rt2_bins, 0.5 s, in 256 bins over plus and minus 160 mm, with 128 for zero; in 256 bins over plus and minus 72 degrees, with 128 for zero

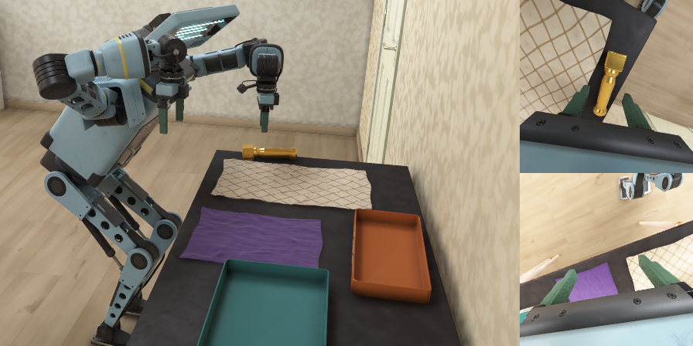R 336 -379 244, 0 0 -100, 0 100 0, 110. L 506 38 125, 0 0 -100, -31 95 0, 60. Base. Camera 952 -1958 827, -20 90 -39, 97 24 5

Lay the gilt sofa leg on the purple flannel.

0 128 128 128 128 128 128 0 137 134 102 127 127 126 117 128 128 128
